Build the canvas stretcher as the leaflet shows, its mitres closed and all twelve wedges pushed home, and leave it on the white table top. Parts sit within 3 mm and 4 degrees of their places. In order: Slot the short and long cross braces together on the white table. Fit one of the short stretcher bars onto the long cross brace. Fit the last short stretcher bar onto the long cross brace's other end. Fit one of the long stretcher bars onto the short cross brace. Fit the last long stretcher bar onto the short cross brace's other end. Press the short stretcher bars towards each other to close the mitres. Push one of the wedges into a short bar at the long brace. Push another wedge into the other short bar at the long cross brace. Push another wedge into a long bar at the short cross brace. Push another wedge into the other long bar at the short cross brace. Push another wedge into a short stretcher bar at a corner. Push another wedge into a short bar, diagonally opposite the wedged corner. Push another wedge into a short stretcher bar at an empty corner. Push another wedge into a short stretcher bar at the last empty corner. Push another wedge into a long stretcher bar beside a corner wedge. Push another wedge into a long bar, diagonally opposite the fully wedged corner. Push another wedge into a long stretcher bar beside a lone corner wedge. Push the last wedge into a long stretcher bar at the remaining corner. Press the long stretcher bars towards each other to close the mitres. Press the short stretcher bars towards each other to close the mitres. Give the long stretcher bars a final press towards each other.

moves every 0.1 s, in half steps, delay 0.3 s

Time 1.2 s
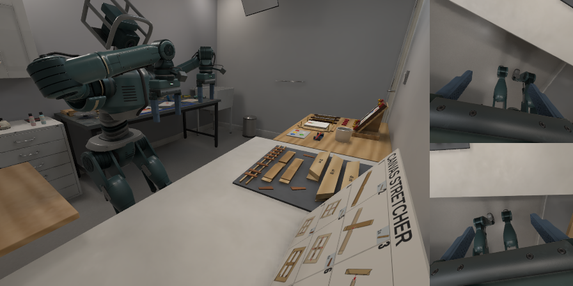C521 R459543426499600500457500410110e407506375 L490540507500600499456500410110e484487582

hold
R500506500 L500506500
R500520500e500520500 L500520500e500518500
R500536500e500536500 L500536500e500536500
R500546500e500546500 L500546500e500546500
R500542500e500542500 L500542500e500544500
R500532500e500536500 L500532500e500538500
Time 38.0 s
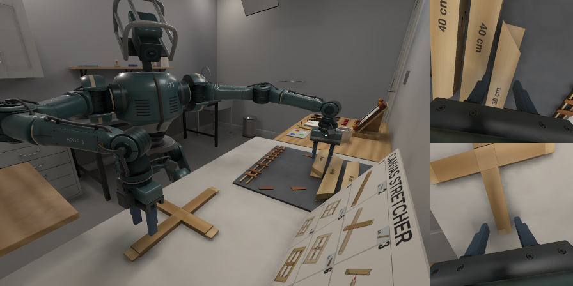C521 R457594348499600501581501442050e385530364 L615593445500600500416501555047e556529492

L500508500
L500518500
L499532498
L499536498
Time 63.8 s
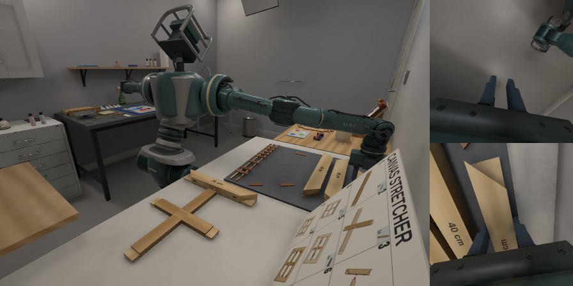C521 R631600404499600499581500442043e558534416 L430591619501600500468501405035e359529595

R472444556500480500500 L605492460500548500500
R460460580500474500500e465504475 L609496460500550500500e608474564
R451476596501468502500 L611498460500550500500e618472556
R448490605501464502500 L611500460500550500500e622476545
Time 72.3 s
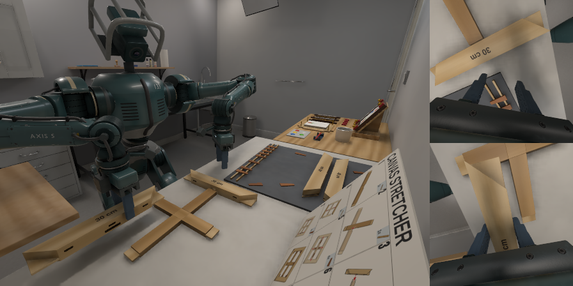C521 R442589356500600501579501438043e369528340 L506588423500600499476501597057e537519491

R489494472498438501500 L443500406500546500500e469498392
R489494470498434501500 L439498403500548500500e461502393
R489494470500432500500 L437500402500550500500e450502393
R491496471497430499500 L436502400498550501500
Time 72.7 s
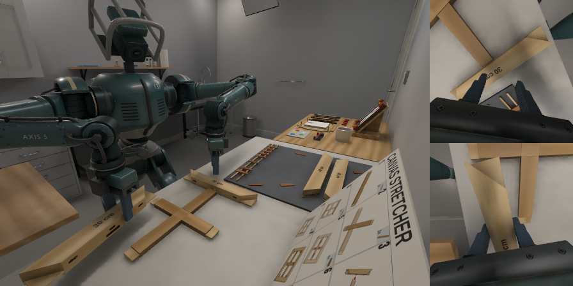C521 R440588351499600501595501469043e366528340 L497587408500600500501500600057e533519473

R490498469497432499500 L440504399498548501500
R489500470498432501500 L442512404498548501500
R489504470500432500500e493496503 L449526417498542501500
R489506472500432500500 L456534431498534501500
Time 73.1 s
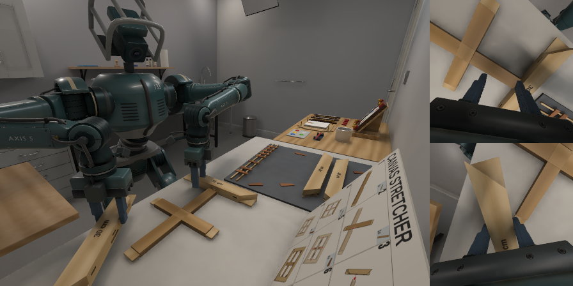C521 R438588345500600501598500518043e363528341 L484588387500600500536500593057e522521451

R491510471497434499500 L474534454498522501500
R490514474497436499500 L486528475497512499500
R491524478498448501500 L496516491
R494536485500464500500
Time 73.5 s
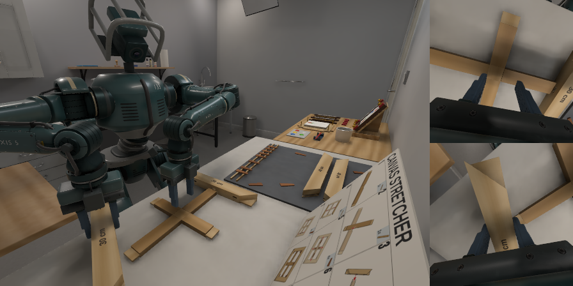C521 R436589339499600501579500561043e361528341 L475594373499600500558500582057e511527438

R497550493500482500500 L504500499500500500500
R500552496 L503500501
R502542499
R501528502
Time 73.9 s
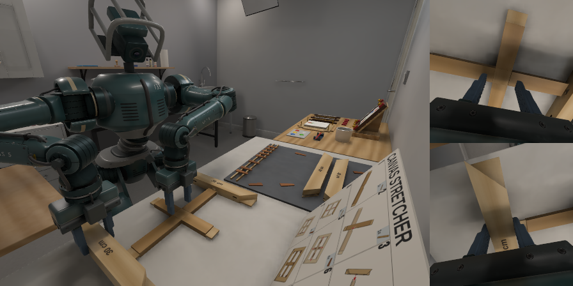C521 R434596335499600501559500581043e361531341 L474596372500600499560501580057e510529438

R500514500
R500504500
R500498500500498500500
hold
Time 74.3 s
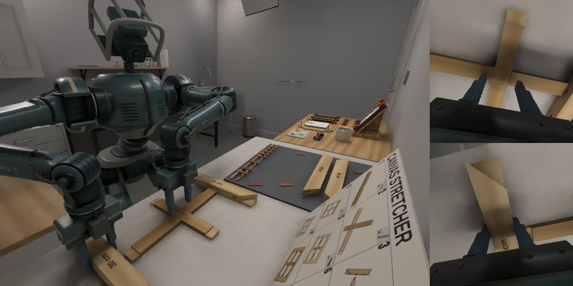C521 R435603335499600501559500581043e362533341 L474596372500600499560501580057e510529438

hold
R504502500499496498500 L502522499e499508498
R510506503499490498500 L503542501501498502500e496516495
R512510504499486498500 L501542502
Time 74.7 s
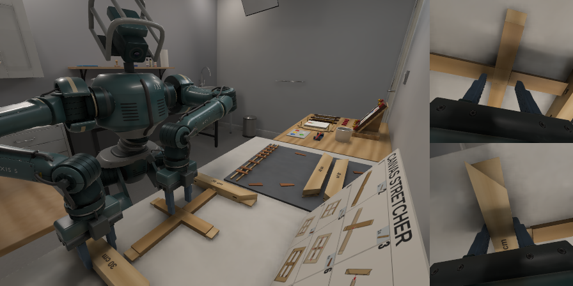C521 R435603335499600501558500581043e362533341 L474596372500600499560501580057e510529438

R510508505499486498500 L500524500
R509504507499490498500
R509504507
R505504509 L500508500
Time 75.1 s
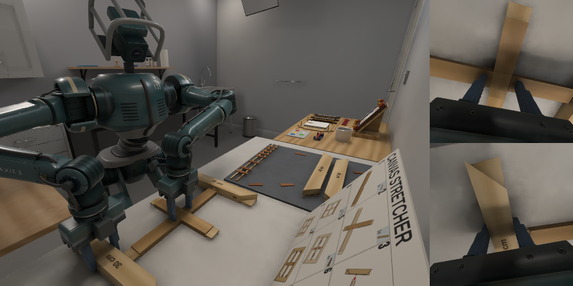C521 R437604336499600501551500586043e363534341 L475602372499600500559501581057e509531437

R500504506
R496504506
R494504507
R495504510502504499500e498496501
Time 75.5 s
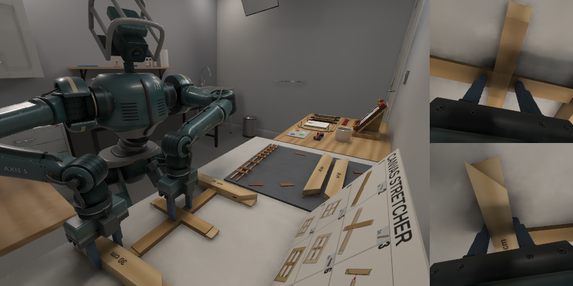C521 R437605337500600500550500587043e364534341 L475602372499600500559501581057e509531437

R498504511503510501500e502492499
R499504513503512501500e502496499
R501504513503512501500 L501508497500500500500
R502504512503508501500
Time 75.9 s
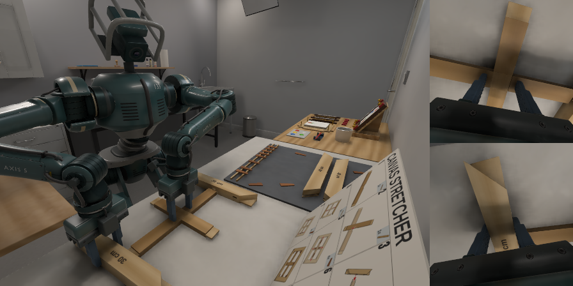C521 R437605339501600500552500585043e364533341 L474602372499600500559501581057e509531437

R505504509503506501500
hold
hold
hold
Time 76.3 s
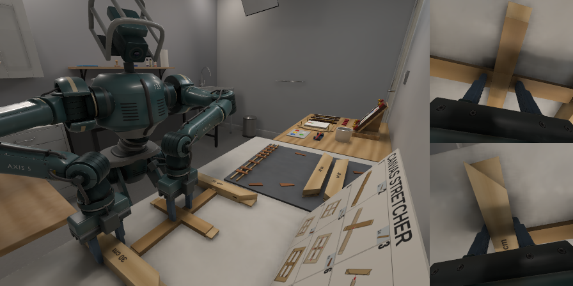C521 R438605340500600500558500582043e364533341 L474602372499600500559501580057e509531437

R501502502
R501502504
R504500505
R505500509503502501500
R508500510 L502506499
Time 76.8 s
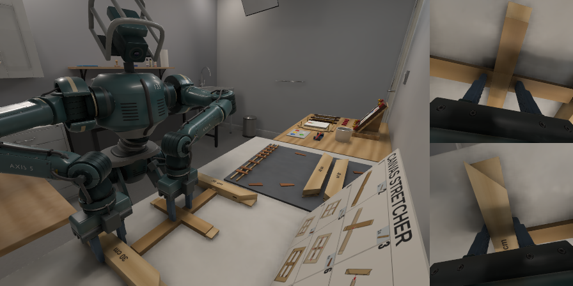C521 R438605341500600500558500581043e365533341 L474602372499600500559501580057e509531437

R509500514 L502502499
R513500517 L503498503
R517500521 L507494508
R519500527 L513492517
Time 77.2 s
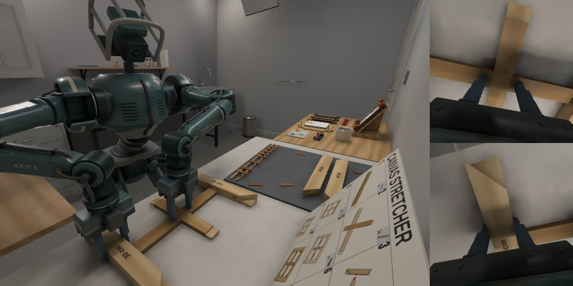C521 R440605343500600501559499580043e366533340 L475602372499600500559501581057e509531437

R519498527 L517492521
R514498520 L516486524
R511500511500500500510 L517474521
R505500507 L521458522500494500500
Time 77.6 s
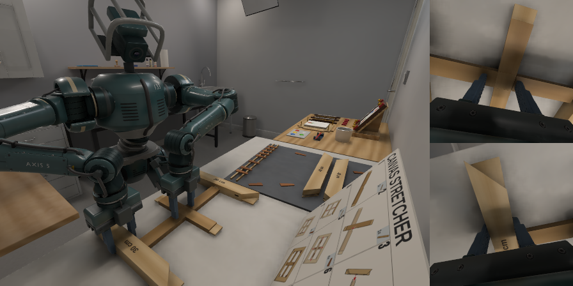C521 R443605348499600501559499581043e370534340 L477601375499600500559501581057e513530440

R501498502 L531448525500488500493
R500490500 L550450536500478500500e539466547
R500476500 L571462550502470499500e547468561
R500454500 L583478560503462501500e552480574
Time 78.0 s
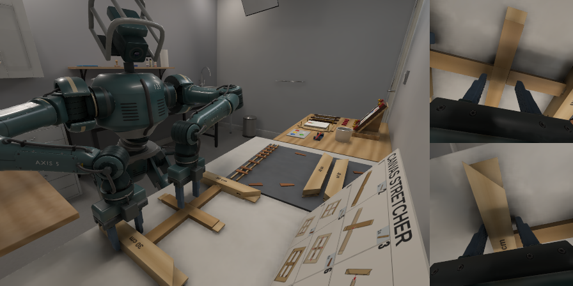C521 R444604349499600501559499581053e372534339 L481593380499600499556501583056e518526445

R499434498 L589490565503460501500e550490581
R499416498 L592496568500458500500e548496587
R498412501500498500500 L595498569500458500500e541500585
R500426500 L594500567500458500500e534496588
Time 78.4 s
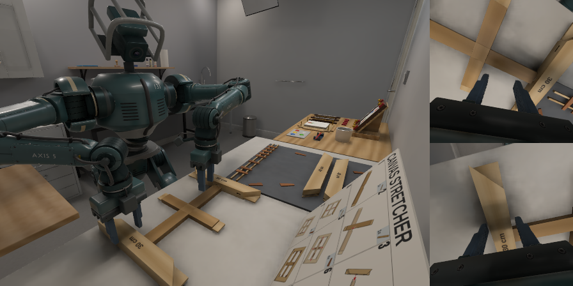C521 R444596349500600501559499580053e371531340 L498587391499600500534501594050e528521460

R500450500 L594502567502458499500
R500474500 L592500568502458499500
L592500568502460499500
L589502565500460500500
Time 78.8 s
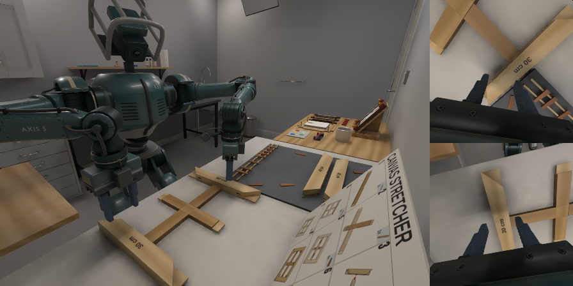C521 R444581349500600501559499581053e370526340 L517587405499600499504501600050e535521478

L583504560500462500500e506498562
L565502546500472500500e503500548
L541502529502482499500e501500525
L520502514
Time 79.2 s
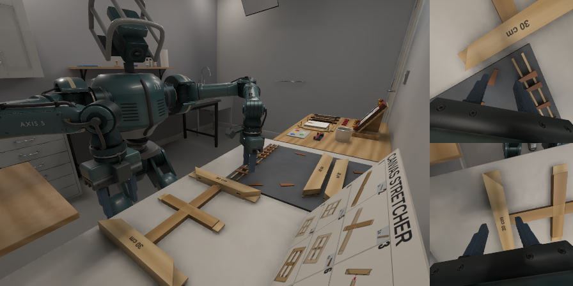C521 R444579349500600501559499581053e370525340 L535588419499600499475501597050e538522494

L508500503500496500500
hold
L498500501500500500500
B500501499
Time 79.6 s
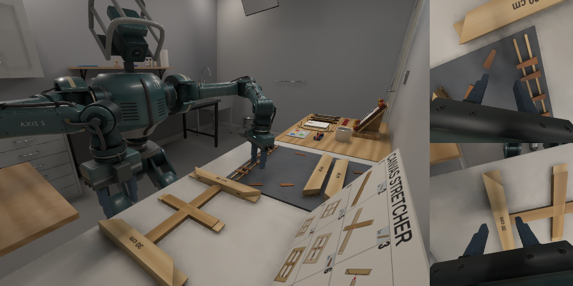C521 R444579349500600501559499581053e370525340 L541588423499600499466500594050e538522498

L500500500 B500504491
B501511476
B502518458
B503525444
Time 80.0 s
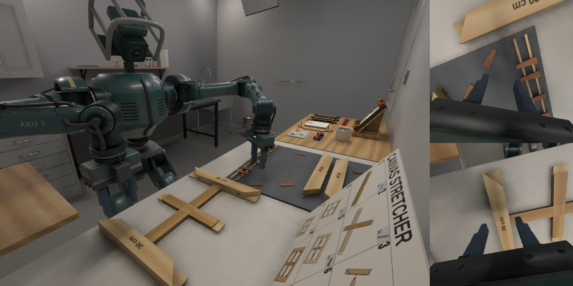C521 R444580349500600501559499581053e369525340 L541588422499600499468500595050e539522497

B503529434
B504530430
B504529432
B503527439
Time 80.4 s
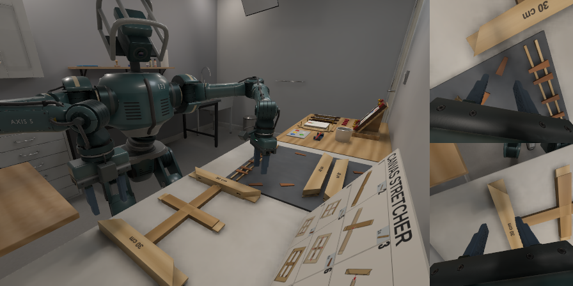C521 R432579352500600501572499569053e359525354 L540588407499600499485500599050e549522484

B502522450
B501515465
B501507483
hold
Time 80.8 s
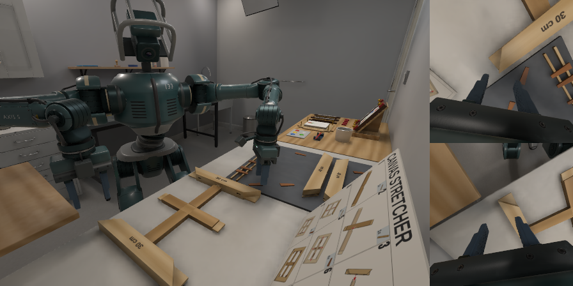C521 R422579356500600501582499557053e348525372 L538588394499600500500500600050e559522466

hold
hold
hold
hold
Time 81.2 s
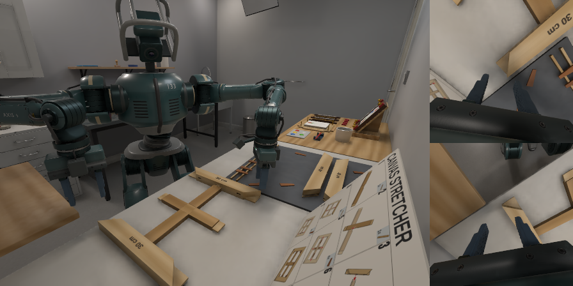C521 R420579357500600501584499555053e347525375 L537588391499600500503500600050e560522462

L517500504500494500500
L536498510500486500500
L566498515500476500500
L588498522500468500500
L604498526500460500500
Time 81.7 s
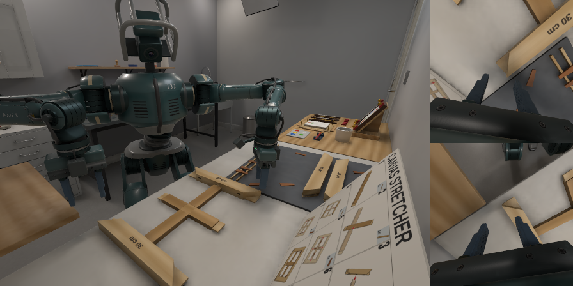C521 R420580357500600501584499555053e347525375 L539588392499600500500500600050e561522464

L611498528500458500500e510498537
L613500527500458500500
L613500527499458498500
L611502528501458497500
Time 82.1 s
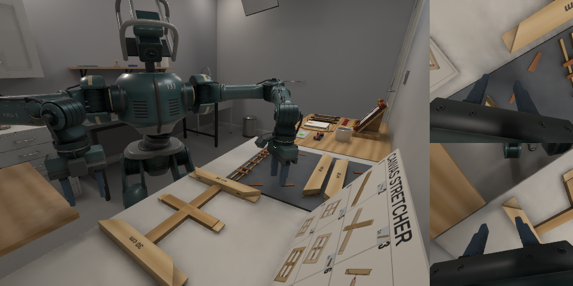C521 R420579357500600501584499555053e347525375 L557587396498600499476500597050e564523472

L611500528502458499500
L611502528500458500500
L609506527499458498500e497502486
L604516525499462498500
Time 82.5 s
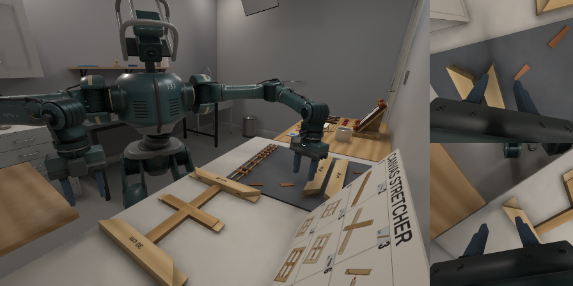C521 R420579357500600501584499555053e347525375 L581587402499600499448500585050e564525475

L591522521499466498500
L566526515499474498500
L540520508499484498500
L519510504
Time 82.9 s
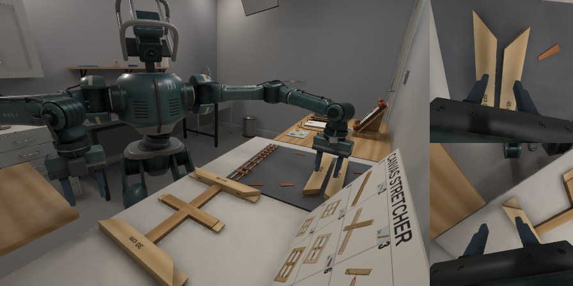C521 R420580357500600501584499555053e347525375 L603589408499600499426500567050e563527470

L507504502
hold
hold
L499498498
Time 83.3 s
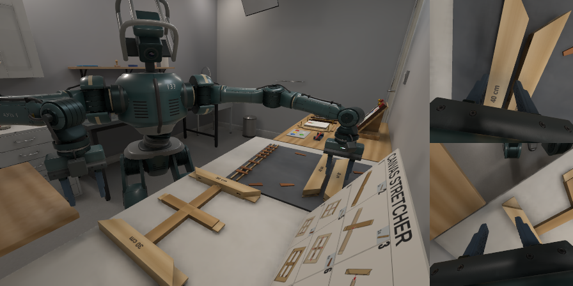C521 R420579357500600501584499555053e347525375 L611593410499600498419501559050e563529467

L501498497
L500498496502500499500
L501502497
L501504497
L502504499
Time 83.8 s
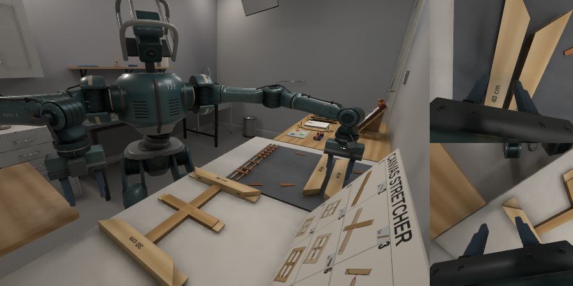C521 R420579357500600501584499555053e347525375 L611593409500600499419501559050e562529466

hold
hold
hold
L500498500
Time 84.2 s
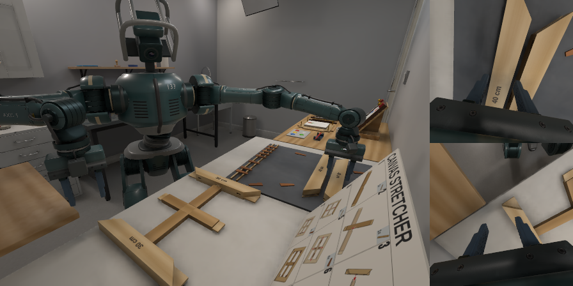C521 R420579357500600501584499555053e347525375 L611593409500600499419500559050e562530465

hold
L500498500
hold
hold
L500502500
